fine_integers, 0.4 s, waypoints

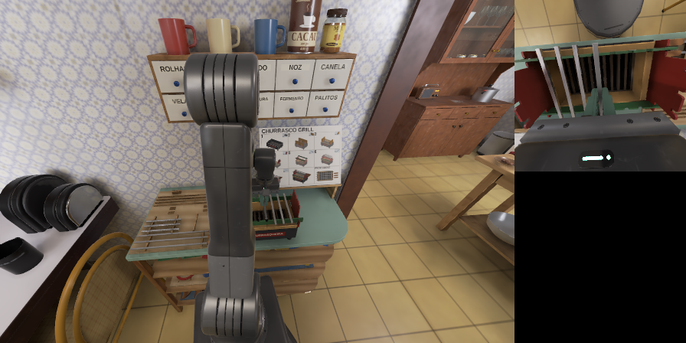R 414 -168 182, 0 0 -100, 14 99 0, 7. Base. Camera -85 -21 749, 77 -18 -61, -23 -97 0
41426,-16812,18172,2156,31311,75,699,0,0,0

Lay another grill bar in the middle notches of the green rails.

41244,-17577,16363,2341,31308,-40,0,10,18,3
